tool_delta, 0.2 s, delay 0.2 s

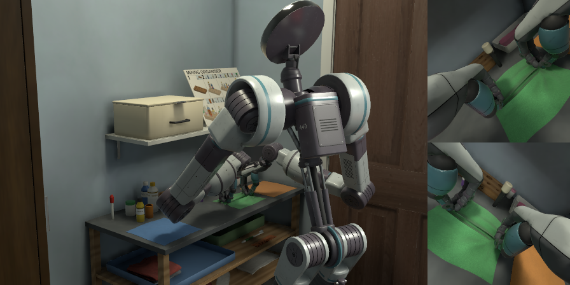R 182 699 2321, 1 100 1, -80 0 59, 0, tips 24 57 148, 30 74 152, 6 64 152. L 66 698 2209, 0 100 0, 56 0 -83, 0, tips 21 -49 150, 28 -64 153, 6 -65 150. Base. Camera 718, 0 19 98, 100 0 0

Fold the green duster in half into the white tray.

R500500503500500500500t501519492i499486496m500490496 L500500502500500500500t505474489i500524490m501505500 B500500500
